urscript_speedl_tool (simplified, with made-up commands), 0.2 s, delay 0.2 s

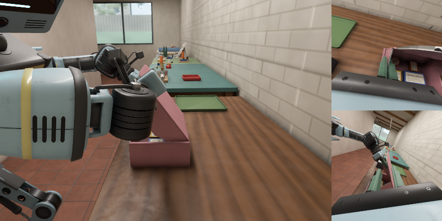R -61 113 531, -4 1 100, 82 -58 3, 28. L -35 207 788, 81 59 -1, -2 1 -100, 2. Base. Camera 358, 0 32 95, 100 1 0

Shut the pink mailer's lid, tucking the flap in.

right: speedl(in_tool([0.012, 0.011, 0.089, -0.01, 0.03, -0.05]), a=5)
right: rq_move(190)
left: speedl(in_tool([0.000, 0.000, 0.000, 0.00, 0.00, 0.00]), a=5)
left: rq_move(254)
set_base([0.000, 0.000, 0.00])
